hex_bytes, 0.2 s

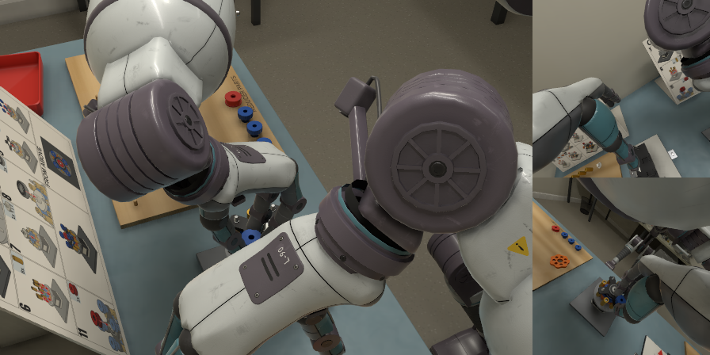R -14 603 498, 1 100 -1, 80 0 60, 14, tips 22 40 153, 34 74 155, 9 75 154. L -11 493 267, 0 100 0, 93 0 37, 119, tips 22 14 152, 30 -130 154, 6 -130 154. Camera 1538, 1 72 70, 100 -1 0

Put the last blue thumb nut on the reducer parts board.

7F28037CC8008007FFFF38008008008008008008008008007FB8038008008007FF000800800800800800800800800800
